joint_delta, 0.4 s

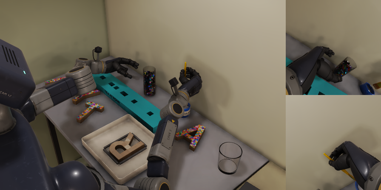R joints -5 56 -32 52 -27 -12 135, 773 69 227, 54 84 -1, 83 -54 15, 4, tips 16 35 125, 21 55 126, 4 53 125, -13 51 122, -28 50 109. L joints 8 86 114 48 -25 -69 -29, 734 362 117, 49 -79 -37, -85 -53 0, 84, tips 15 2 124, 24 -96 126, 6 -96 125, -10 -40 66, -21 -39 59. Torso joints 461. Base. Camera -89 -632 926, 53 60 -59, 73 -68 -2

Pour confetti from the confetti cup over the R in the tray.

R490506509495492485501496t501517494i499491497m501495498r500498499 L500500500499500500500499t500500500i500501500m500500500r500500500l500500500 B500500500
